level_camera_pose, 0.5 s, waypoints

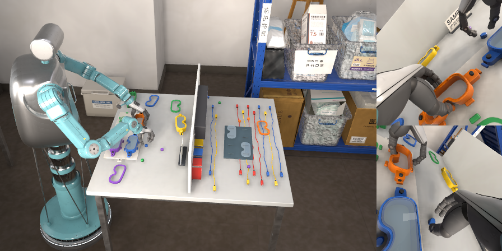R -243 1448 1770, 0 100 0, 76 0 65, 29, tips 15 25 124, 21 68 125, 4 70 125. L -299 1448 1988, 0 100 1, -100 0 8, 52, tips 15 -13 124, 21 -80 125, 4 -80 125. Base. Camera 1483, 0 60 80, 100 -1 0
R439862693500600500576500565029t500500500i500500500m500500500 L425862747500600501400500508052t500500500i500500500m500500500 B500500500

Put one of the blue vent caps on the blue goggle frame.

R439862693500600500576500565030t500499500i500501500m500500501 L425861747
